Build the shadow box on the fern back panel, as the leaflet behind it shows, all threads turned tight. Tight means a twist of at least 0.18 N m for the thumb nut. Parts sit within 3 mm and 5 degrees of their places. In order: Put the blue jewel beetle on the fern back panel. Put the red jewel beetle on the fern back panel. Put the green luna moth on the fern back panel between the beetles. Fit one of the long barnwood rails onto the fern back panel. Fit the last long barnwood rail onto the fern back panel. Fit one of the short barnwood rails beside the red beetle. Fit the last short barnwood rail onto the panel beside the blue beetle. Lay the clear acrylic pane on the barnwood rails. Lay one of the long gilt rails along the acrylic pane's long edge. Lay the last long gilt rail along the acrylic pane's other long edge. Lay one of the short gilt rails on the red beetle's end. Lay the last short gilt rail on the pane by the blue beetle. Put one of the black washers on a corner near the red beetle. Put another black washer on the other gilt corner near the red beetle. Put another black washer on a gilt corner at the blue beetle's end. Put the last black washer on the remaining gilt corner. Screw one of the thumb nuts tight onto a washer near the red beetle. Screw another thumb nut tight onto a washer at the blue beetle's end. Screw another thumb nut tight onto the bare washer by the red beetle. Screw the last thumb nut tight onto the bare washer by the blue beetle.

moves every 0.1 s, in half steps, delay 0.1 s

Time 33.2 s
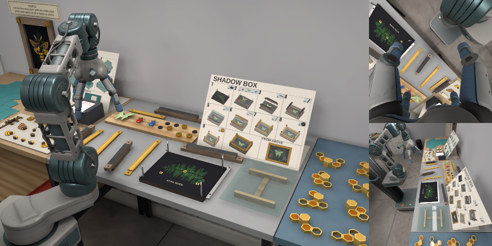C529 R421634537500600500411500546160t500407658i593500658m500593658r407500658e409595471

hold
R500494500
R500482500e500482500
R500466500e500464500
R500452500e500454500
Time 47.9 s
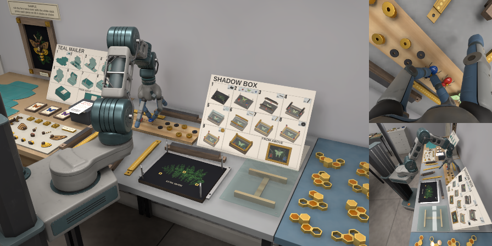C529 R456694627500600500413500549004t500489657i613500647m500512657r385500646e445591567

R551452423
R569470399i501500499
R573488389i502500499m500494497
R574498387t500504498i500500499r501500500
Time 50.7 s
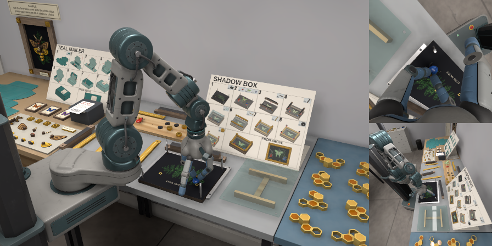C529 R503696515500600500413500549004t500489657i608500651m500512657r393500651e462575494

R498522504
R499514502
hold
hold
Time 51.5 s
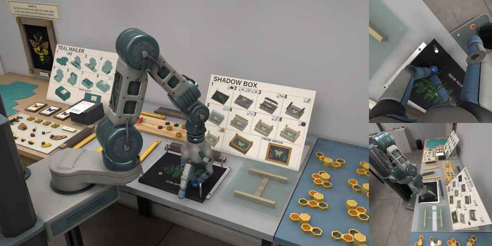C529 R503700516500600500413500549004t500489657i611500648m500512657r390500649e466576497

R501504503
R499504497
R498502495
hold
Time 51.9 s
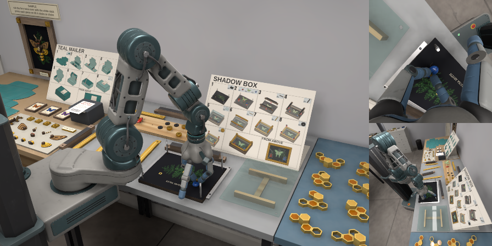C529 R503701517500600500413500549004t500489657i611500648m500512657r390500649e466577497

Rt500504498i498500501m500494497r501500501
Ri496500503m500493497r503500502
Rt500505497i495500503m500492496r505500503
Rt500504498i497500502m500493497
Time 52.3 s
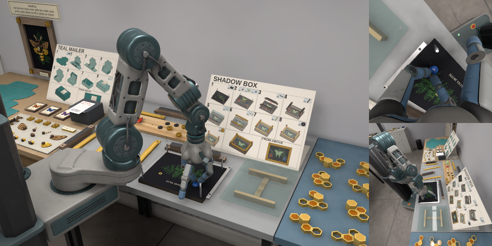C529 R503701516500600500413500549004t500489657i608500650m500512657r392500650e466577497

Rt500501499i501500499m500498499r499500500
Rt500499500i503500498m500501500r497500498
Rt500496500m500504500
Rt500495500m500505500
Rt500496500
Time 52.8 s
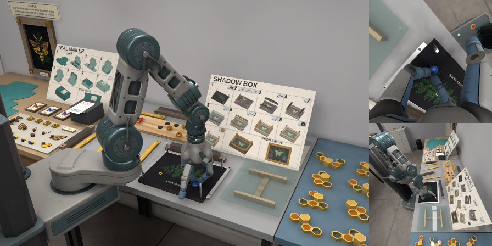C529 R503701516500600500413500549006t500488657i609500650m500513657r391500650e466577497

hold
Rm500503501
R500500500
R500492500t500499501
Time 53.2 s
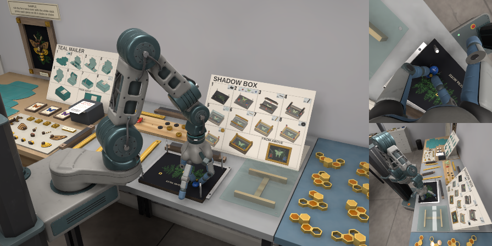C529 R503701516500600500413500549013t500484657i609500649m500516657r391500649e466577497

R500484500
R500486500i506500496m500500501r494500496
R500494500i510500493m500499500r490500493
Ri510500493m500499500r488500492
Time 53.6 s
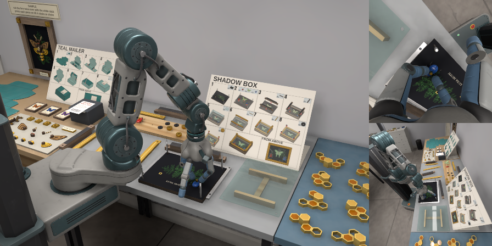C529 R503699516500600500413500549016t500483658i610500649m500518658r390500649e464576496

Ri508500494
R500496500i507500495r494500495
R498476504
R495458513i503500497r498500498
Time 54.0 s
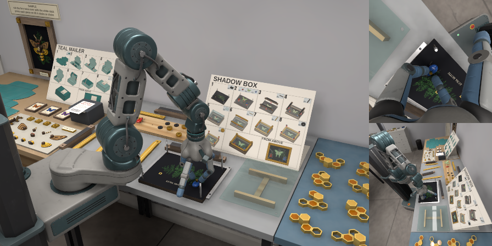C529 R503698516500600500413500549015t500483658i621500641m500517658r378500640e464576496

R484458550
R474472586
R465486613
R460494620
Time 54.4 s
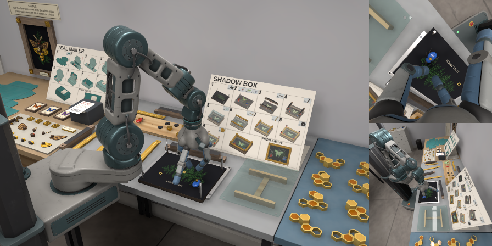C529 R499690529500600500413500549015t500483658i624500638m500517658r377500639e457574501

R460500620
R460500620e505506567
R460500620e504508571
R460500620e500510575
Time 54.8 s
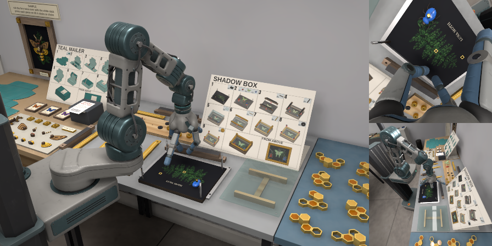C529 R492690551500600500413500549015t500483658i624500638m500517658r376500639e458575512

R456500620
R451500616
R446500612
R440500610
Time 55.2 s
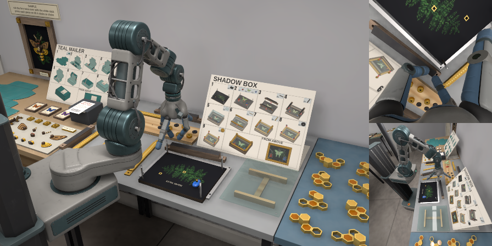C529 R482690576500600499413500549015t500483658i624500638m500517658r376500639e457577528

R433500607
R427500604
R424500601
R423500600
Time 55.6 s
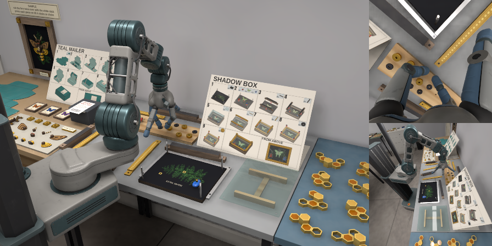C529 R468690599500600499413500549015t500483658i624500638m500517658r376500639e451581545

R423500600
R425500599
R429500594
R435500586
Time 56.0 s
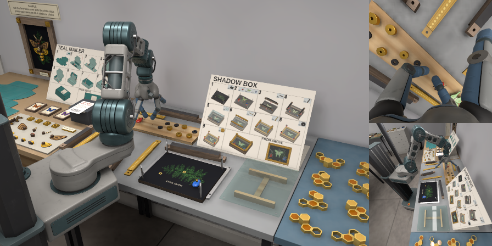C529 R452690620500600499413500549015t500483658i624500638m500517658r376500639e443586561

R449500568
R466500547
R485498522
R495498507
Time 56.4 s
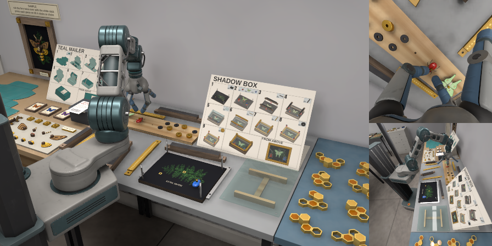C529 R441690635500600499413500549015t500483658i624500638m500517658r376500639e436591572

hold
hold
R501518498
R501534498
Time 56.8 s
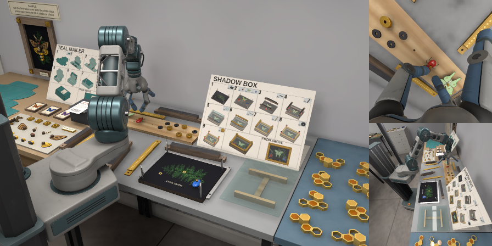C529 R440690636500600500413500549015t500483658i624500638m500517658r376500639e436592572

R501542498
R500538500
R500530500
R500522500
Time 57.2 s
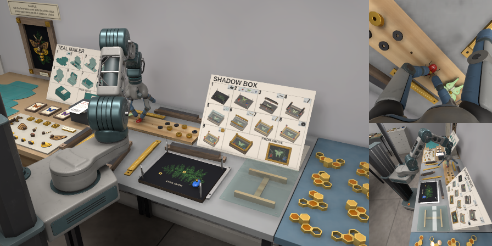C529 R440698636500600500413500549015t500483658i624500638m500517658r376500639e436594575

hold
hold
hold
R502500501
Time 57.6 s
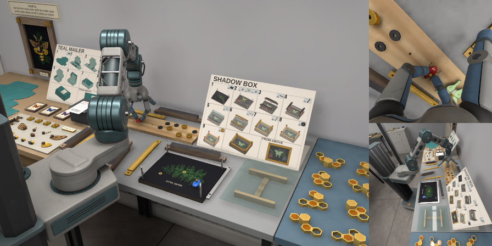C529 R440700636500600500413500549015t500483658i624500638m500517658r376500639e436596576

Rt500505500m500495500
hold
R500502500t500506500m500494500
Rt500506500m500494500
Rt500501499m500498499
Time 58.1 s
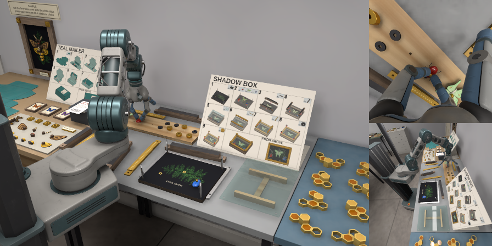C529 R440701636500600500413500549005t500488658i624500638m500513658r376500639e436596576

Rt500503497i499500501m500494496r501500501
Rt500506496i495500504m500489493r505500504
Ri493500506m500490495r507500506
Rt500506497i493500506r507500506
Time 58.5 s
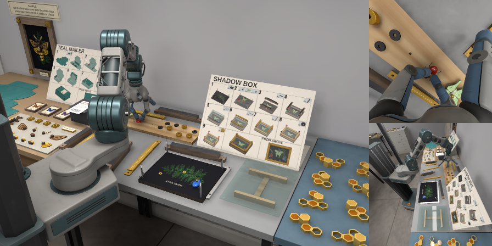C529 R440701636500600500413500549004t500489657i621500641m500511657r379500641e436596576

R500496500i493500505m500492496r507500505
R500492500i493500505m500491495r507500505
R500486500i493500505r507500505
R501478498i493500505r507500505
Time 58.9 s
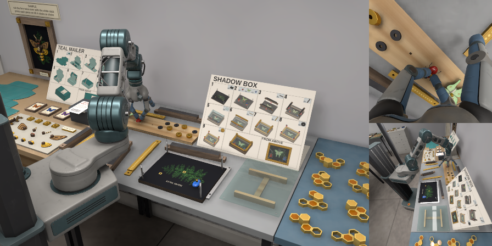C529 R440700636500600500413500549003t500489657i613500647m500511657r387500647e436595575

R500464494i493500505r507500505
R500452483i493500504r506500504
R505456444
R511470403r500500499
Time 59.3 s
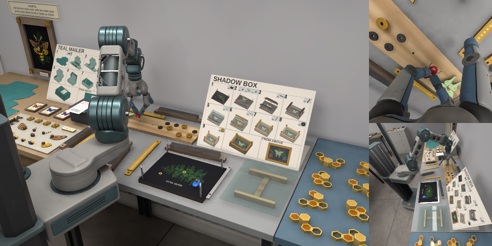C529 R440692633500600500413500549003t500489657i605500653m500512657r395500653e436592572

R515486377i496500502r499500499
R515496368i496500502r501500500
R513500367i496500502r505500502
R514500365
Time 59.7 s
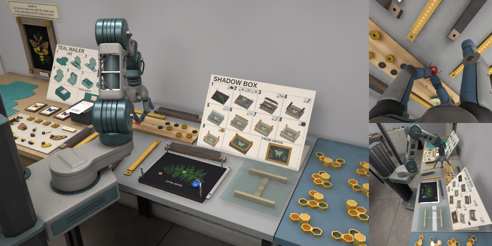C529 R443689608500600501413500549003t500489657i601500654m500512657r395500652e439581553

R514500365i497500501r505500503
R515500368r504500502
R515500368e525486385
R515500368e532494379
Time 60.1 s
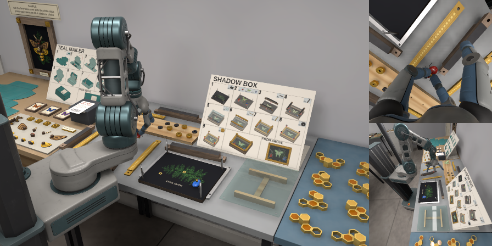C529 R446689580500600501413500549003t500489657i597500656m500512657r401500655e442574530

R519500368e528496378
R524500372e519498378
R543500379e512498386
R564500390e503500402
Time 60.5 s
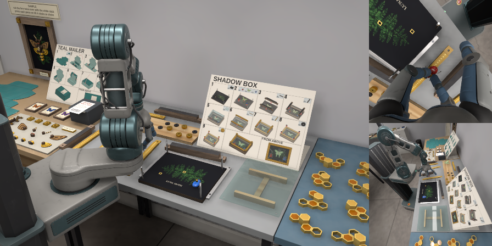C529 R451689552500600501413500549003t500489657i597500656m500512657r403500656e447573503

R583504413e502502436
R588512437e506506468
R563526463e514510502
R530536484e516510519
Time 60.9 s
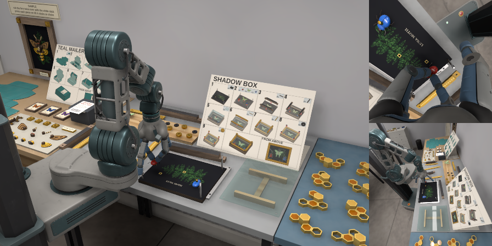C529 R468691535499600500413499549003t500489657i597500656m500512657r403500656e448574489

R510526497e510506517
Re502502505
hold
hold
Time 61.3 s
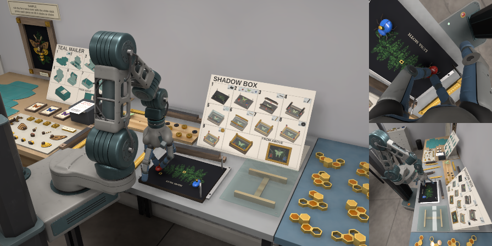C529 R470695534500600500413500549003t500489657i597500656m500512657r403500656e451575491

hold
hold
R498512499
R497524501
R499526502
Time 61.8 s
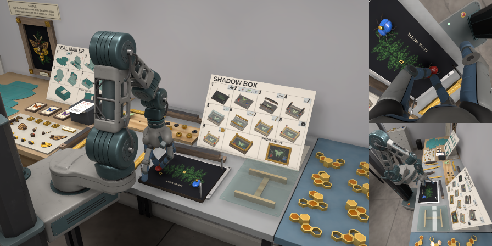C529 R470697534500600500413500549003t500489657i597500656m500512657r403500656e451576493

R500518500
hold
R500502500
hold
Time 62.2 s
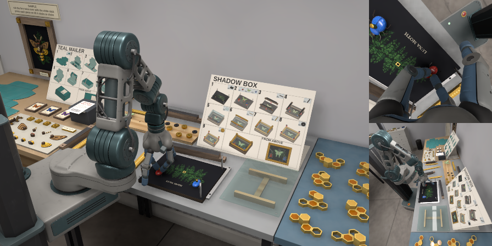C529 R470700534500600500413500549003t500489657i597500656m500511657r403500656e452576495

hold
R503500503
R503502508
R504504506
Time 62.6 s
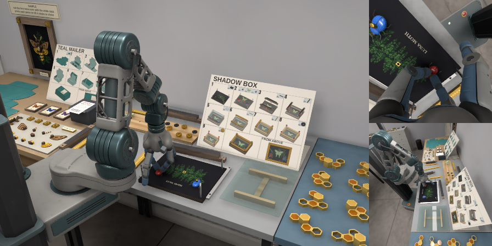C529 R470700535500600500413500549003t500489657i597500656m500512657r403500656e452576496

R501504503e502504501
R499504497e493506495
Re495506491
R499502497
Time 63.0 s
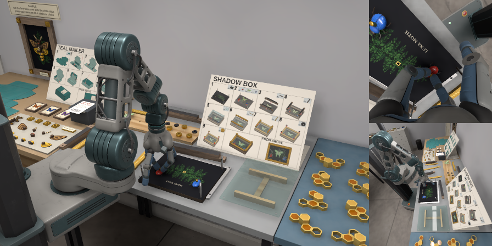C529 R470701535500600500413500549004t500489657i597500656m500512657r403500656e453577496

R499502497
hold
hold
Rt500503499m500495498
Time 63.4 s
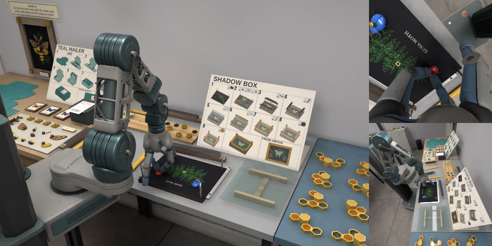C529 R470701535500600500413500549003t500489657i597500656m500511657r403500656e452578495

Rt500501500m500501500
Rt500498500m500502500
Rt500495500m500504500
Rm500504500
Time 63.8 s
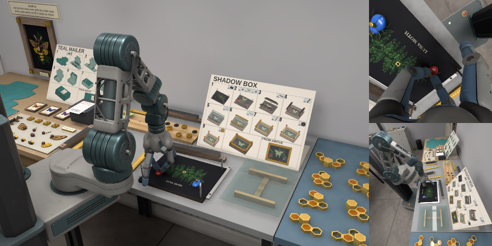C529 R470701535500600500413500549007t500487657i597500656m500513657r403500656e452578495

hold
Rt500497500
Rm500503500
R500496500
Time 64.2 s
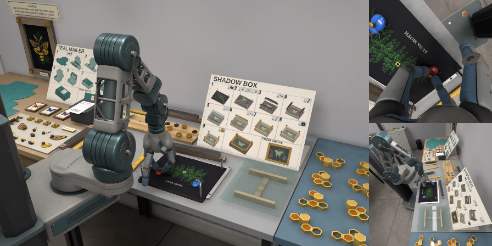C529 R470701535500600500413500549012t500484657i597500656m500515657r403500656e452578495

R500486500m500503501
R500484500i509500495m500501501r491500495
Ri515500492r485500492
R500498500i515500491r485500491
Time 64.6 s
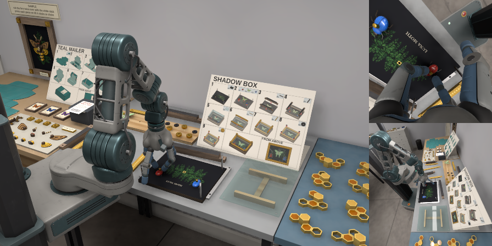C529 R470699534500600500413500549016t500483657i604500652m500518658r396500653e451577493

Ri517500489r486500490
Ri513500491r487500490
R500486500i510500492r490500492
R500460500i506500495r493500494
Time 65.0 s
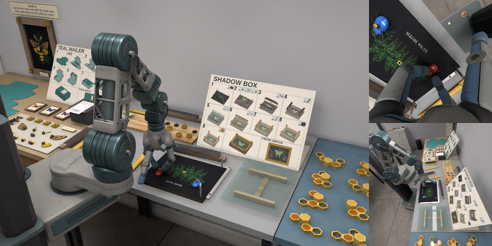C529 R470698534500600500413500549016t500483657i620500642m500518658r382500643e451577493

R492440519t500500501r496500497
R479432552
R464446589
R452472612
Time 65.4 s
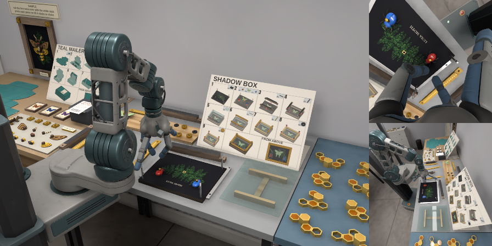C529 R467686541500600500413500549016t500482658i624500639m500518658r376500638e448575488

R447492625
R446500627500498500500
R446500627e496524600
R447500625
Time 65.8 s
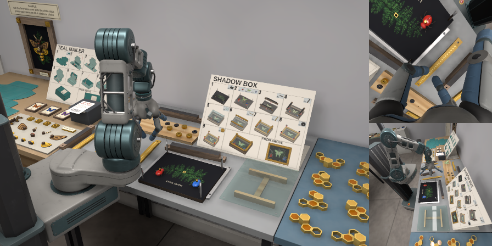C529 R456684567500600499412500548016t500483658i624500638m500518658r376500638e450577506

R447500625
R446502627
R447502625
R448500623
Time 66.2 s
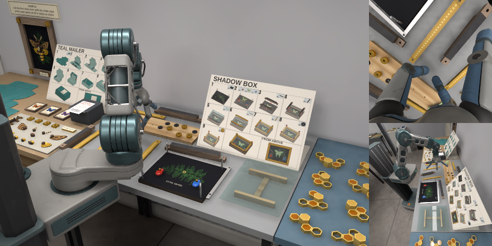C529 R445684594500600499412500548016t500483658i624500638m500518658r376500638e447583528

R449500626
R447500625
R447500625e467554603
R448500623
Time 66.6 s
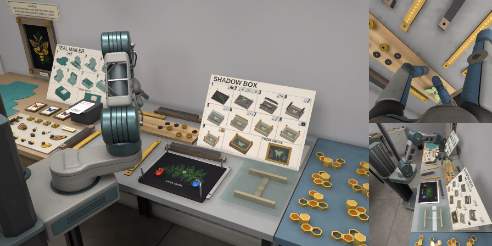C529 R433684620500600499412500548016t500483658i624500638m500518658r376500638e441591551

R452504619
R453508610
R464520584
R480534548
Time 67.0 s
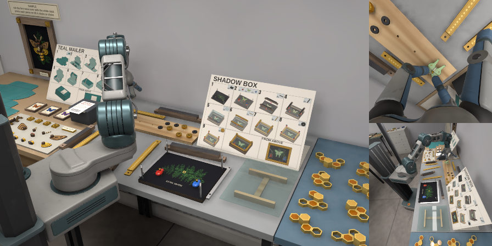C529 R423685645500600499412500548016t500483658i624500638m500518658r376500638e433603573

R494532519
hold
hold
R501500498
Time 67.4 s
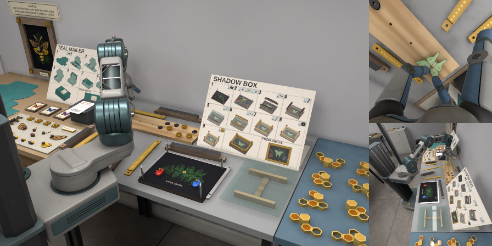C529 R421690649500600500412500548016t500483658i624500638m500518658r376500638e430608579

hold
R499508502
R495524502
R495536502
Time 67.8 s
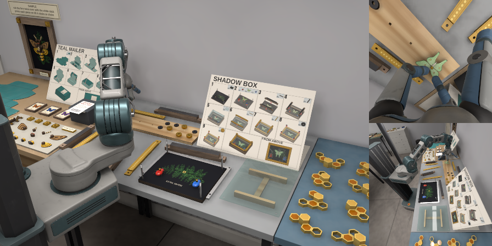C529 R421691649500600500412500548016t500483658i624500638m500518658r376500638e430609579

R497540501
R500532500
R500526500
R500516500
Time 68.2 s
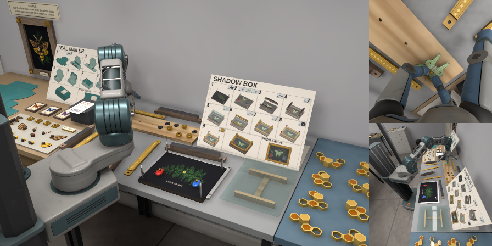C529 R420699649500600500412500548016t500483658i624500638m500518658r376500638e430612581

hold
hold
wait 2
Rt500499500
hold
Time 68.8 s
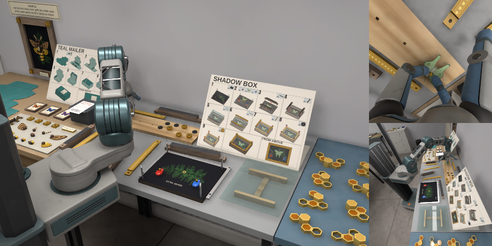C529 R420700649500600500412500548015t500483658i624500638m500517657r376500638e430612581

hold
Rt500499500
hold
Rt500504500m500495500
R500502500
